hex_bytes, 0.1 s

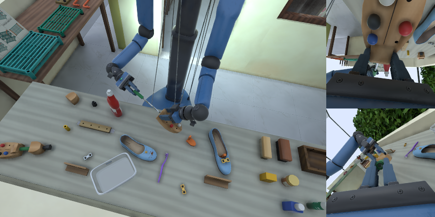R -115 767 553, 68 -2 -74, -62 52 -59, 17. L 48 807 441, -66 68 33, -53 -11 -84, 48. Base. Camera 980, 4 86 51, 100 -5 0

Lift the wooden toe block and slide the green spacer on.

7D580086B800800800FEB80080080080080080098D800800800
